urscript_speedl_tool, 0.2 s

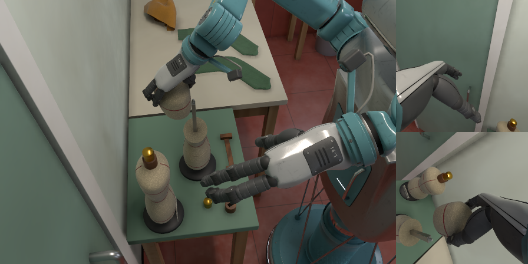R -83 599 601, -10 90 42, -90 10 -42, 75, tips 15 4 125, 24 96 127, 6 93 125. L 40 409 271, -64 67 38, 65 21 73, 96, tips 15 12 123, 21 -106 124, 4 -106 125. Base. Camera 967, -3 78 62, 100 4 0

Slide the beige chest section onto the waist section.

speedl(in_tool([-0.031, -0.110, -0.033, 0.25, -0.15, 0.96]), a=5) # right
rq_move(96) # right
set_thumb([0.000, 0.000, 0.000]) # right
set_index([0.000, 0.000, 0.000]) # right
set_middle([0.000, 0.000, 0.000]) # right
speedl(in_tool([0.000, 0.000, 0.000, 0.00, 0.00, 0.00]), a=5) # left
rq_move(0) # left
set_thumb([0.000, 0.000, 0.000]) # left
set_index([0.000, 0.000, 0.000]) # left
set_middle([0.000, 0.000, 0.000]) # left
set_base([0.000, 0.000, 0.00])
